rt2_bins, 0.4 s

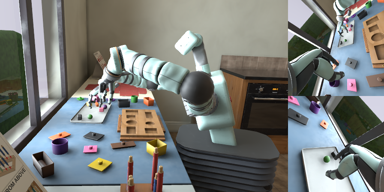R 676 88 869, 0 1 -100, 65 76 1, 25, tips 13 13 105, 13 65 105, 5 37 62. L 477 358 1001, 1 1 -100, -87 49 0, 13, tips 13 -22 104, 13 -57 105, 5 -37 62. Base. Camera 114 1103 1247, 26 -93 -26, -96 -28 5

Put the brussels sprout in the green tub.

0 138 151 122 127 129 132 175 128 128 128 128 128 128 128 128 128 128 128 128 128 128 128 215 128 128 128 128 128 128 128 128 128 128 128 128
